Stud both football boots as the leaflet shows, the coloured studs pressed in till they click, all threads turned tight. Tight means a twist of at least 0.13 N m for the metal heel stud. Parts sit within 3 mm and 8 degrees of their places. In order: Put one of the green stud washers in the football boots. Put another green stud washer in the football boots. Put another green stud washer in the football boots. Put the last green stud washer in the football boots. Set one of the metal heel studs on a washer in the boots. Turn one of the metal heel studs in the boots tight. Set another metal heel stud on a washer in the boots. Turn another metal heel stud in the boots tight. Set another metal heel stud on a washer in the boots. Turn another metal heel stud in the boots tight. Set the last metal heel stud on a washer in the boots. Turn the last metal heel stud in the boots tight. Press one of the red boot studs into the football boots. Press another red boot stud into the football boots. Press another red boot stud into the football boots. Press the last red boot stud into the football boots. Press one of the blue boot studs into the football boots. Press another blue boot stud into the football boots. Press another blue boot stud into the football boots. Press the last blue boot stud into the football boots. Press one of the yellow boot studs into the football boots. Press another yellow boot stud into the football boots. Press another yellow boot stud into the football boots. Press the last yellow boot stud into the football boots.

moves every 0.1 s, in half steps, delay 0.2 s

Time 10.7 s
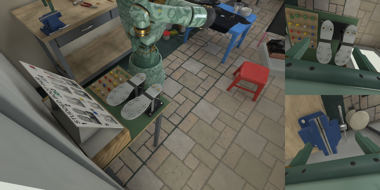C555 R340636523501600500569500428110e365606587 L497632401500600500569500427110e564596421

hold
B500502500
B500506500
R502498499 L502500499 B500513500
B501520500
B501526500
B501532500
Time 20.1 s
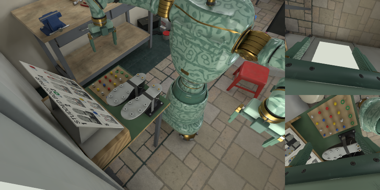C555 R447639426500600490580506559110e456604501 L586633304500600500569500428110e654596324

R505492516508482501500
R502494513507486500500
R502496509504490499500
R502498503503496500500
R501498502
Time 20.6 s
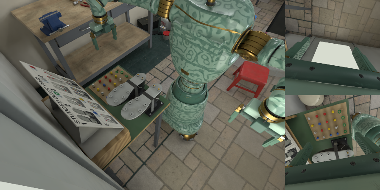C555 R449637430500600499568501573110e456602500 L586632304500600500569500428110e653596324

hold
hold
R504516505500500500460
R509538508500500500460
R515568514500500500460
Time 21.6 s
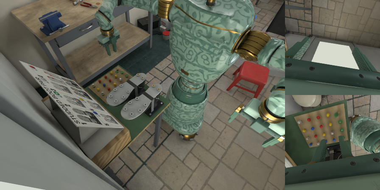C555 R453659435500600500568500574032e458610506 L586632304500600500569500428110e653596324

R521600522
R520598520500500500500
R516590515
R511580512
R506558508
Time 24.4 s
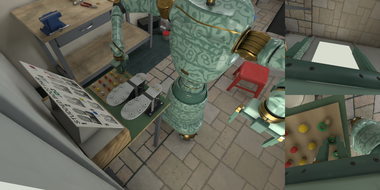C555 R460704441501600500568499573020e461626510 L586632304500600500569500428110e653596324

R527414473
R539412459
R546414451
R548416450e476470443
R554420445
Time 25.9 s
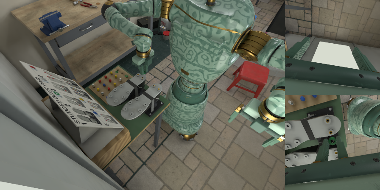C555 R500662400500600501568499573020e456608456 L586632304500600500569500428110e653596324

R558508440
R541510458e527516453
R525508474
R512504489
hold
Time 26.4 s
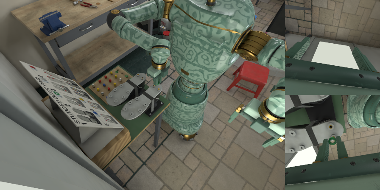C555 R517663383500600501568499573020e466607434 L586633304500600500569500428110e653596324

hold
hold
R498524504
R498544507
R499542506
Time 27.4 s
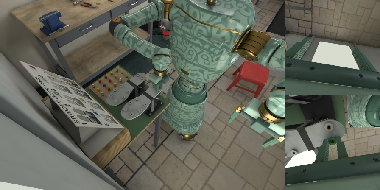C555 R518673382500600501568499573020e466615433 L586632304500600500569500428110e654596325

R502504499
hold
R500502500
R498504501
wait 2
R500504503502500499510
R501504502502500499506
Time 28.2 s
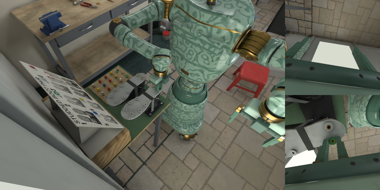C555 R519673382500600500568500573020e467615433 L586632304500600500569500428110e654596325

R500502500500500500500
hold
R501488502
R501470502
R488452514
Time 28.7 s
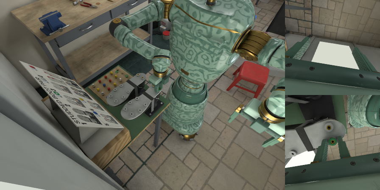C555 R518674382501600501568499573026e467616433 L586632304500600500569500428110e654596324

R469442535
R447450556500500500506
R432472572e455490590
R424494583e457510604
R421504585
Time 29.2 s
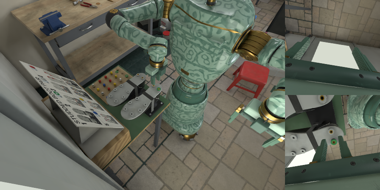C555 R512663388500600500568500573032e462607441 L586632304500600500569500428110e654596325

R423506584
R423508584
R424512583
R423518584
R431536575
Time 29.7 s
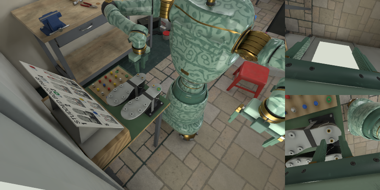C555 R492663410501600500568499573032e453610472 L586632304500600500569500428110e654596324

R441562565
R452584553
R462596540
R471596531
R477588527
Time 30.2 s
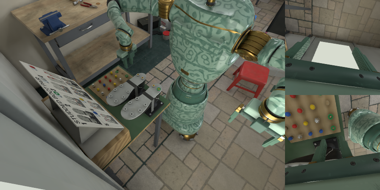C555 R475676428501600500568499573032e455618498 L586632304500600500569500428110e654596324

R483568520
R491544512
R498526504
hold
R500502500500498500500
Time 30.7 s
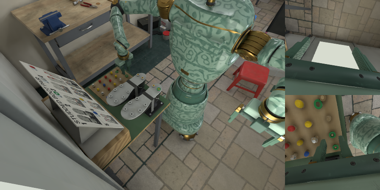C555 R469696433501600500568499573032e458626504 L586632304500600500569500428110e654596324

hold
hold
R500514500
R500528500
R501530502
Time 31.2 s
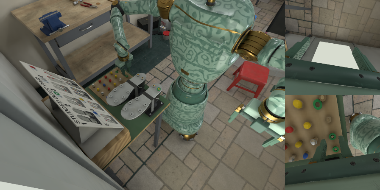C555 R469698434501600500568499574032e458627504 L586632304500600500569500428110e653596324

R501522502
R501514502
R500508500
R500504500
hold
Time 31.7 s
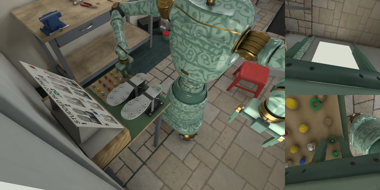C555 R469704434501600500568499574032e459629503 L586632304500600500569500428110e653596324

hold
R500498500500500500482
hold
hold
hold
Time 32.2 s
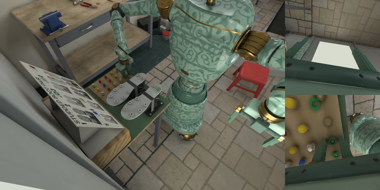C555 R469705433501600500568499574027e459630503 L586632304500600500569500428110e653596324

R501498502
R501488502500500500491
R500474500
R503450498
R508426494
R515410484
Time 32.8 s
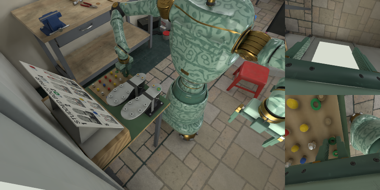C555 R469702433501600500568499574020e459628503 L586632304500600500569500428110e653596324

R522406476
R528404470
R532406466500500500500
R541418458
R551430445
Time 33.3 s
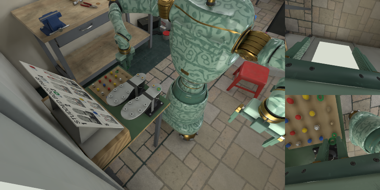C555 R473679429501600500568499574020e456620499 L586632304500600500569500428110e653596324

R560454433
R568474428
R572484422
R570490424
R572494425
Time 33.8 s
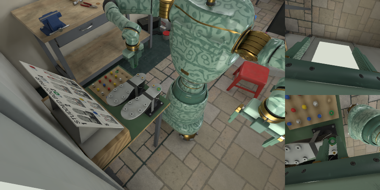C555 R487663414500600501568499574020e452612477 L586633304500600500569500428110e653596324

R572496425
R566502432
R556508441
R538510460
R524508475
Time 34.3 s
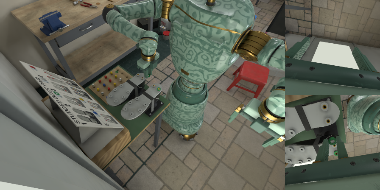C555 R506662394500600501568499574020e458608448 L586632304500600500569500428110e653596324

R509504488
hold
R501500502
hold
hold
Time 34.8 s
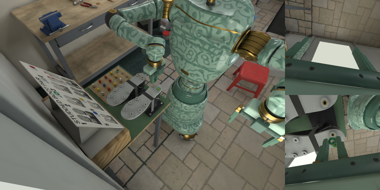C555 R512664388501600501568499574020e462608441 L586632304500600500569500428110e653596324

hold
R498522501
R498542504
R500542503e498538504
R501528502e500530503
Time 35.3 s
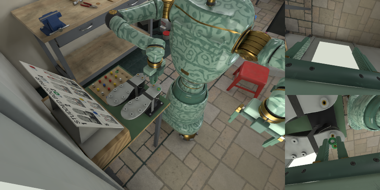C555 R512667388501600501568499574020e462610441 L586632304500600500569500428110e654596324

R502516499
R502508499
R502504499
R502502499
R502502499
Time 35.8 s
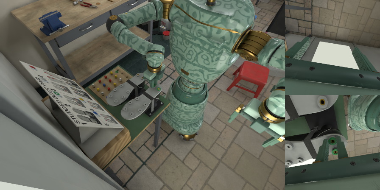C555 R512673388501600500568499574020e462616441 L586633304500600500569500428110e654596324

hold
R501502502
hold
R500504503
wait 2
R501504502500500500510
R501504502500500500506
hold
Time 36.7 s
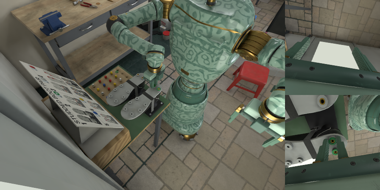C555 R512673388501600500568500574020e462617441 L586632304500600500569500428110e654596324

hold
R500488500
R498472501
R491456512
R476442528
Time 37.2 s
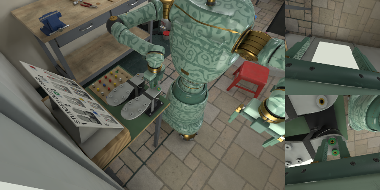C555 R512673388501600500568500574026e462616441 L586632304500600500569500428110e654596324

R458448548502500499506
R444470566
R436488575
R434496576501502502500e474510603
R434498576
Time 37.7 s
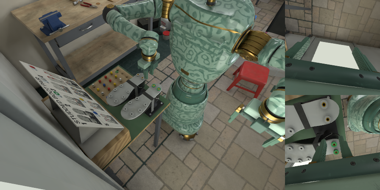C555 R503662397501600500568499574032e457608453 L586633304500600500569500428110e654596324

R431500578
R434510576
R436526572
R450550557
R468576538
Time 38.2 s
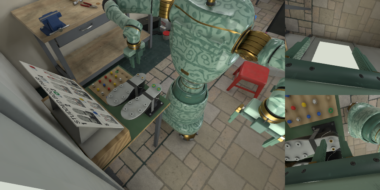C555 R485662417501600500568500573032e453611482 L586632304500600500569500428110e654596324

R484592519
R492598509
R498594504
R501584502
R501566502
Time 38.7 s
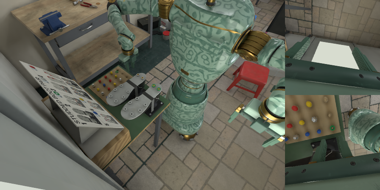C555 R477682425501600501568499573032e455622494 L586632304500600500569500428110e654596324

R501544502
R501524502
hold
hold
hold
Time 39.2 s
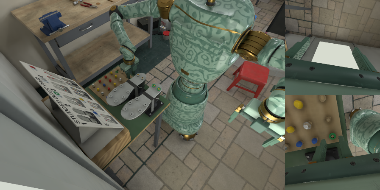C555 R477697426501600500568499573032e456630494 L586632304500600500569500428110e653596324

hold
R500516500
R500530500
R500530500
R500522500
R500514500
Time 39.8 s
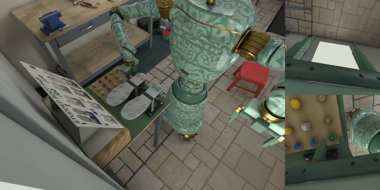C555 R478701426501600500568499573032e457631494 L586632304500600500569500428110e653596324

R501508502
hold
R500500500
R500500500500500500482
hold
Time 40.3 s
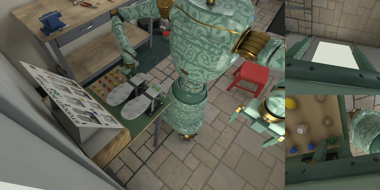C555 R478705426501600500568499573032e457633494 L586632304500600500569500428110e653596324

hold
hold
R500496500
R500488500500500500491
R500476500
R501450502
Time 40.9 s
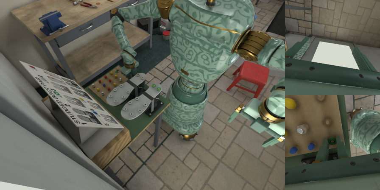C555 R478704426501600500568499573020e457633493 L586632304500600500569500428110e653596324

R503424500
R502406499
R502398499
R503394498
R507398492
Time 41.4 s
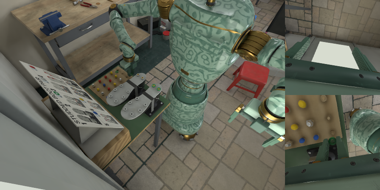C555 R478689425500600500568500573020e456626494 L586632304500600500569500428110e653596324

R519410476
R537426456
R551458435
R560488426
R558502427
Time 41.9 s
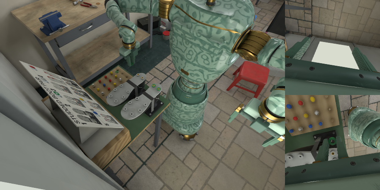C555 R482664420500600501568499573020e453613487 L586632304500600500569500428110e653596324

R551506438
R537504456
R523502473
R512502489
hold
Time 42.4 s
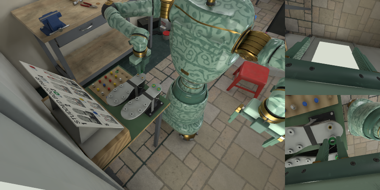C555 R495664404500600502568499573020e454610463 L586633304500600500569500428110e653596324

hold
hold
R500522503
R498542504
R498542504
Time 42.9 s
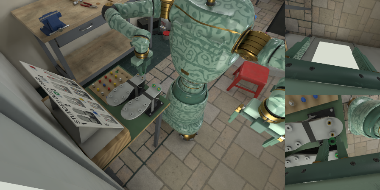C555 R497664402500600501568499573020e454611461 L586632304500600500569500428110e653596324

R500528503
R503516500
R502508499
R502504499
R502502499
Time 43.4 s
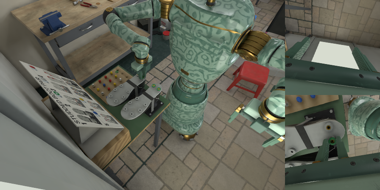C555 R497673402501600501568499573020e454617462 L586632304500600500569500428110e654596324

R502502499
hold
R501502502
hold
R500504503
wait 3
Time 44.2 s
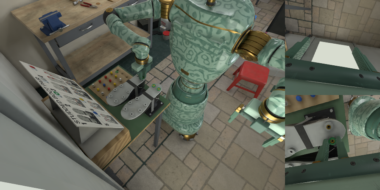C555 R497673402501600501568499573020e454617461 L586632304500600500569500428110e653596324

R500504503500500500510
R500504503500500500506
hold
hold
R500488500
R500472500
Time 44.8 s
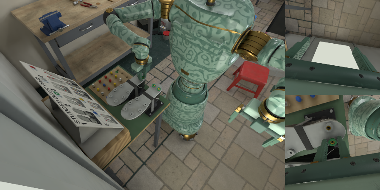C555 R497674402501600501568499573026e454618461 L586632304500600500569500428110e653596324

R489468513500506500500
R468478534500520500500
R449500549500532500503
R441526555500536500500
R439542559500536500500
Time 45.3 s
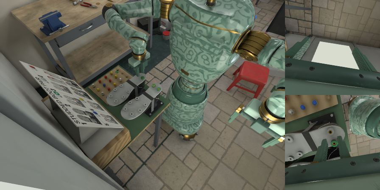C555 R492669407500600500575499566027e453614466 L586633304500600500569500428110e653596324

R438548561500534500500
R438548561500534500500
R439546559501534502500
R441546558501534502500
R439546559500534500500
